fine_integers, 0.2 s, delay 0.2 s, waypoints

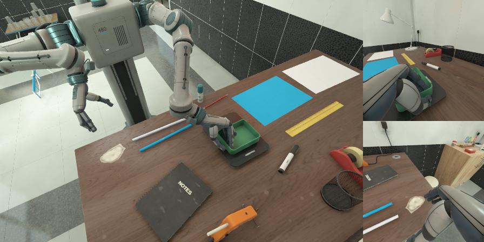R 462 -192 133, 23 41 -88, 58 -79 -21, 93, tips 15 -10 122, 21 103 119, 4 105 123, -13 105 119, -28 101 98. L 778 153 51, 61 -3 -79, -23 -96 -14, 14, tips 15 -31 122, 21 -60 122, 4 -61 123, -12 -61 120, -28 -64 108. Camera 1042 -136 624, -60 28 -75, 50 86 -8
46240,-19166,13293,-26438,-8002,-4961,9310,1483,-972,12204,2127,10338,11906,394,10506,12291,-1255,10536,11947,-2836,10149,9843,77804,15261,5106,-28909,4164,-9857,1448,1543,-3069,12172,2112,-5978,12218,414,-6056,12297,-1243,-6147,11992,-2766,-6431,10783

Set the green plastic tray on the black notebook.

46232,-19153,13259,-26437,-8001,-4961,9310,1481,-970,12204,2128,10337,11907,393,10506,12291,-1256,10535,11947,-2836,10149,9843,77808,15248,4916,-28812,4193,-9853,931,1543,-3469,12172,2113,-5855,12189,414,-5556,12297,-1243,-5547,11892,-2766,-5931,10783
